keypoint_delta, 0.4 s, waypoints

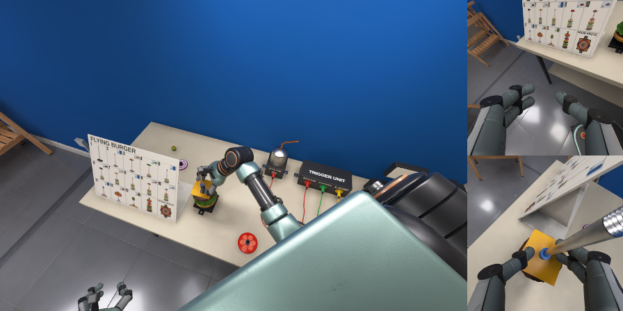R -123 675 383, -60 80 5, -22 -22 95, 32, tips 0 -25 146, 12 24 146, -12 24 147. L -342 653 38, -36 69 63, 93 27 24, 32, tips 0 25 146, 12 -24 147, -12 -24 147. Base. Head -30 52. Camera 1700, 0 79 62, 100 0 0

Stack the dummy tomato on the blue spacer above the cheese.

R546464505500500504502502495t500500500i500500500m500501500 L500500500505501501496499499t500500500i500500500m500500500 B500500500
